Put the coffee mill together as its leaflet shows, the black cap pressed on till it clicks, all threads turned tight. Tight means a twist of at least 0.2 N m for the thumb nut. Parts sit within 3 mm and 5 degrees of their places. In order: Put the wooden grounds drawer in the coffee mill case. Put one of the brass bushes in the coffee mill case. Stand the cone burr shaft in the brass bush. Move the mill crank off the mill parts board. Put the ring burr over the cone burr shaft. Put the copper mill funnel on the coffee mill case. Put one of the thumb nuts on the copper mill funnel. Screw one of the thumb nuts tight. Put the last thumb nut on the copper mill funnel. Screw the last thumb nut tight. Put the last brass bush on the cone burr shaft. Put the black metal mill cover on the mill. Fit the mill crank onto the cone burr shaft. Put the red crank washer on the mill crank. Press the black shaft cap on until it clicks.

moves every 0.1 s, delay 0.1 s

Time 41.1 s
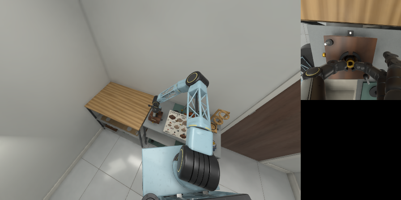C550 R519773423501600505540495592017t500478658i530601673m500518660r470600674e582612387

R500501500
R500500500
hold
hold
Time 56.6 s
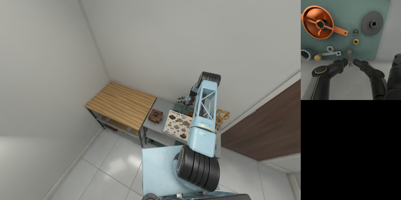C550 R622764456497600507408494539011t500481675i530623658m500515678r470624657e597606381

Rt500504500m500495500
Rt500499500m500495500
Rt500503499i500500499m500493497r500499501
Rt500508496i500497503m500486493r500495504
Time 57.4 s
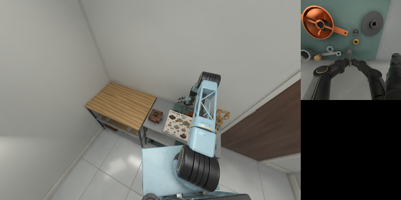C550 R622764456496600507408494539003t500484675i530617664m500510677r470619662e597606381

Ri500492505r500492506
Ri500492505r500492505
R500496500
R500493500i500494503r500497502
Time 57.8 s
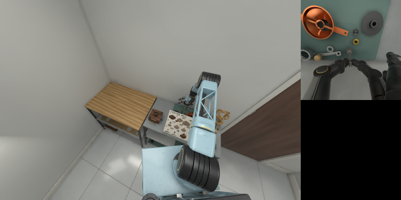C550 R622764456496600507408494539003t500484675i530606671m500510677r470609669e597606381

R500485500i500495502r500495503
R499477499
R495466499i500495502r500498501
R488461498i500495502r500499500
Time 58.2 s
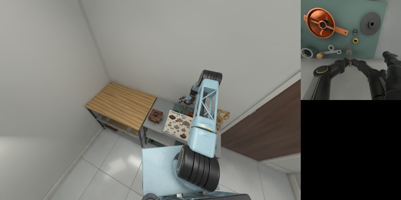C550 R622758456497600508408494539003t500484675i530599674m500510677r470603673e596601380

R474463496
R460472493r500498501
R451484492r500496502
R447494491
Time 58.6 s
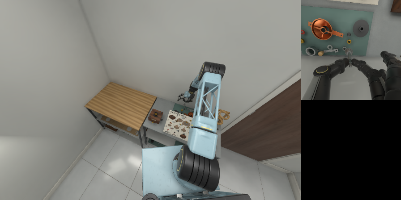C550 R612744454497600508408494540003t500484675i530595676m500510677r470601673e590585379

R445499491
R445499492
R445499491r500498501e464490504
R445499491e463490503
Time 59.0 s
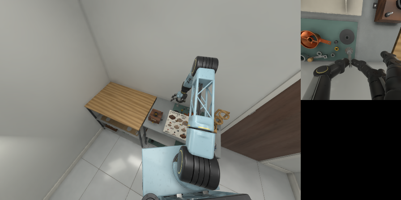C550 R589742450497600508408494540002t500484675i530595676m500510677r470598675e576578380

R444500491e463492502
R444500491e463493501
R445499491500499501500e463493500
R446498490e463493499
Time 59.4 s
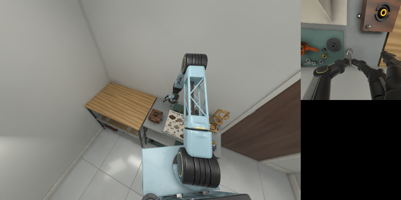C550 R565742446497600508408494540002t500484675i530595676m500510677r470597676e560575380

R447499486e463494498
R449500481e464493496
R452500474e467491494
R455499470
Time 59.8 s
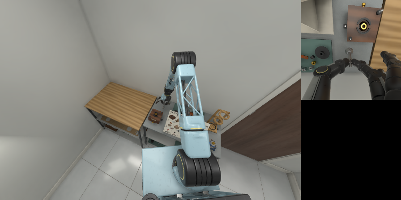C550 R542742440496600508408493539002t500484675i530595676m500510677r470597676e544572379

R460499468
R465499469
R473500475
R481501483
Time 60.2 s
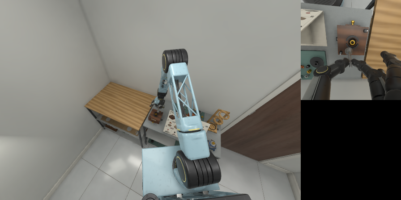C550 R525743427496600508408493539002t500484675i530595676m500510677r470597676e532567376

R490503491
R497504497
hold
hold
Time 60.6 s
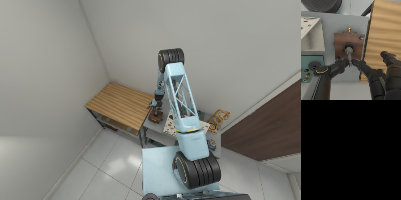C550 R520744422496600508408493539002t500484675i530595676m500510677r470597676e528567375

hold
hold
hold
hold
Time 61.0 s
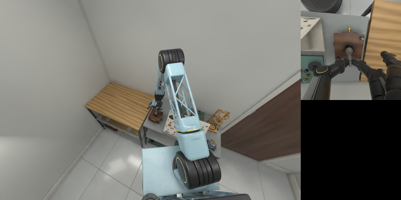C550 R520744422496600508408493539002t500484675i530595676m500510677r470597676e528567375

hold
hold
hold
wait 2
R500501500501500500500
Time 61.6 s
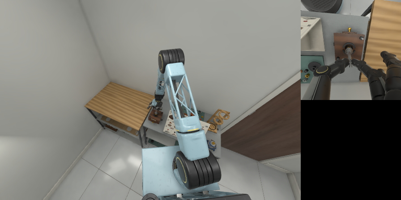C550 R520744422496600508408493539002t500484675i530595676m500510677r470597676e528567375

R499503499
R499505499501501500500
R499507499
R499509499
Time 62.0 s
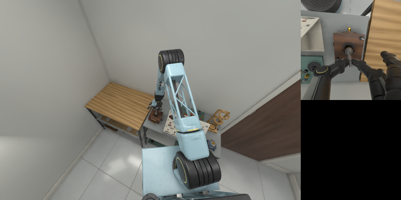C550 R519745422496600509408493539002t500484675i530595676m500510677r470597676e528568375

R500510500
R500509500
R500507500
R500504500
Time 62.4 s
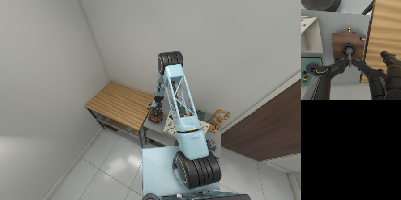C550 R519750422496599509408493540002t500484675i530595676m500510677r470597676e528571377

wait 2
R500501499t500506498m500491496
Rt500499500m500499500
Rm500501500
Rt500499500
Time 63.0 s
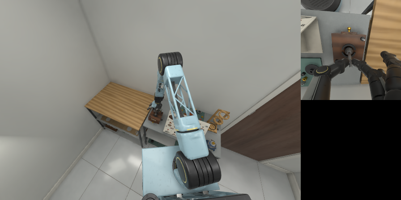C550 R519751422496599509408493540004t500484675i530595676m500511678r470597676e528572378

Rt500499500
Rt500499500m500501500
Rt500495500i500502499m500505500r500502499
Rt500490500i500514492m500512500r500515492
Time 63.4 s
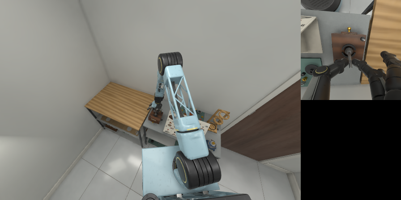C550 R519751422496599509408493540007t500482675i530595676m500512678r470597676e528572378

Rt500492500i500520489m500510500r500520487
Rt500496500i500518489m500506500r500519487
Ri500513491r500510492
R501500500t500501500i500511492
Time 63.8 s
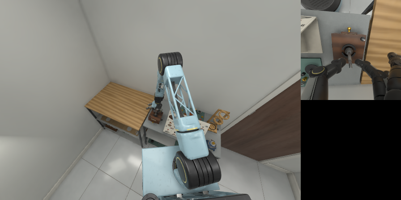C550 R519751422496599509408493540025t500474675i530612666m500522678r470613667e528572378

hold
Ri500505496r500506495
Ri500502498
hold
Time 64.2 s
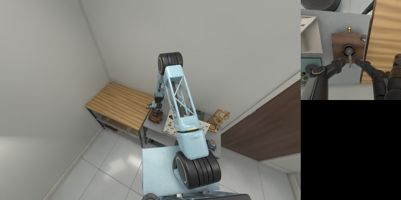C550 R519751422496599509408493540024t500474675i530624658m500522678r470617664e528572378

Ri500503497r500505496
R500498500t500496500m500505500r500505496
R500495500r500505496
R500488500r500503497
